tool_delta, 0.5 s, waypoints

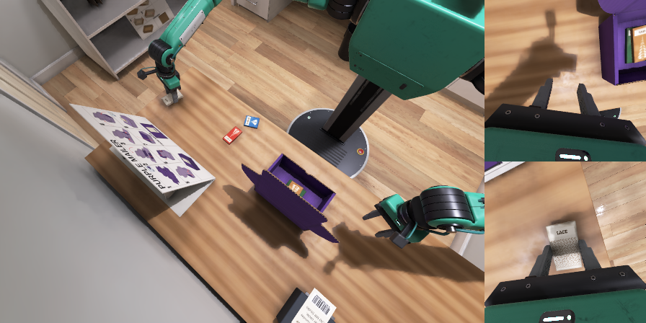R -316 782 603, -14 99 -10, -62 0 79, 48. L 379 661 48, -17 98 -10, -49 0 87, 45. Base. Camera 1628, -1 94 35, 100 1 0

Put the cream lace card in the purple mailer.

R495424443500500497494 L500500500500500500500 B500500500
